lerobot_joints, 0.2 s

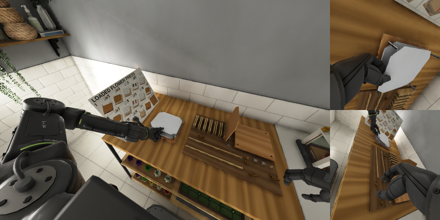R joints 117 95 -120 126 104 -55 -31, 382 -300 986, 0 0 -100, 54 84 0, 30, tips 13 18 105, 19 61 105, 5 60 106, -9 34 55, -18 33 50. L joints 78 73 -117 127 14 -34 -116, 470 222 882, 86 -48 -15, 10 -13 99, 0, tips 12 -33 104, 19 -43 105, 7 -42 105, -8 -36 47, -18 -35 43. Torso joints 726. Base. Head 26 43. Camera 127 36 1401, 66 32 -68, 44 -90 0
{"right_j1.pos": 116.9, "right_j2.pos": 94.8, "right_j3.pos": -120.3, "right_j4.pos": 126.3, "right_j5.pos": 104.2, "right_j6.pos": -55.3, "right_j7.pos": -31.3, "right_grip.pos": 37, "right_thumb_x.pos": 12.8, "right_thumb_y.pos": 17.9, "right_thumb_z.pos": 104.5, "right_index_x.pos": 19.5, "right_index_y.pos": 60.8, "right_index_z.pos": 105.1, "right_middle_x.pos": 4.9, "right_middle_y.pos": 60.3, "right_middle_z.pos": 105.7, "right_ring_x.pos": -8.7, "right_ring_y.pos": 33.9, "right_ring_z.pos": 55.2, "right_little_x.pos": -17.7, "right_little_y.pos": 33.1, "right_little_z.pos": 49.7, "left_j1.pos": 77.8, "left_j2.pos": 73.1, "left_j3.pos": -116.6, "left_j4.pos": 127.3, "left_j5.pos": 14.0, "left_j6.pos": -33.9, "left_j7.pos": -115.6, "left_grip.pos": 0, "left_thumb_x.pos": 12.1, "left_thumb_y.pos": -32.8, "left_thumb_z.pos": 104.1, "left_index_x.pos": 18.8, "left_index_y.pos": -43.2, "left_index_z.pos": 104.6, "left_middle_x.pos": 7.0, "left_middle_y.pos": -41.8, "left_middle_z.pos": 105.2, "left_ring_x.pos": -8.5, "left_ring_y.pos": -36.2, "left_ring_z.pos": 47.1, "left_little_x.pos": -18.2, "left_little_y.pos": -35.0, "left_little_z.pos": 42.9, "t1.pos": 725.6, "forward.pos": 0.0, "left.pos": 0.0, "turn_left.pos": 0.0, "pan.pos": 25.9, "tilt.pos": 43.0}

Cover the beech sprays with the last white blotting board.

{"right_j1.pos": 116.9, "right_j2.pos": 94.8, "right_j3.pos": -120.3, "right_j4.pos": 126.3, "right_j5.pos": 104.2, "right_j6.pos": -55.4, "right_j7.pos": -31.3, "right_grip.pos": 37, "right_thumb_x.pos": 12.9, "right_thumb_y.pos": 18.0, "right_thumb_z.pos": 104.5, "right_index_x.pos": 19.5, "right_index_y.pos": 61.3, "right_index_z.pos": 105.6, "right_middle_x.pos": 4.9, "right_middle_y.pos": 60.3, "right_middle_z.pos": 105.6, "right_ring_x.pos": -8.8, "right_ring_y.pos": 33.8, "right_ring_z.pos": 55.1, "right_little_x.pos": -17.3, "right_little_y.pos": 33.1, "right_little_z.pos": 49.9, "left_j1.pos": 77.2, "left_j2.pos": 73.9, "left_j3.pos": -116.5, "left_j4.pos": 126.1, "left_j5.pos": 14.2, "left_j6.pos": -29.2, "left_j7.pos": -115.2, "left_grip.pos": 0, "left_thumb_x.pos": 11.1, "left_thumb_y.pos": -51.8, "left_thumb_z.pos": 96.0, "left_index_x.pos": 17.2, "left_index_y.pos": -34.4, "left_index_z.pos": 100.7, "left_middle_x.pos": 4.8, "left_middle_y.pos": -34.3, "left_middle_z.pos": 101.0, "left_ring_x.pos": -8.7, "left_ring_y.pos": -35.7, "left_ring_z.pos": 46.7, "left_little_x.pos": -17.7, "left_little_y.pos": -34.2, "left_little_z.pos": 43.7, "t1.pos": 725.6, "forward.pos": 0.0, "left.pos": 0.0, "turn_left.pos": 0.0, "pan.pos": 25.9, "tilt.pos": 43.0}
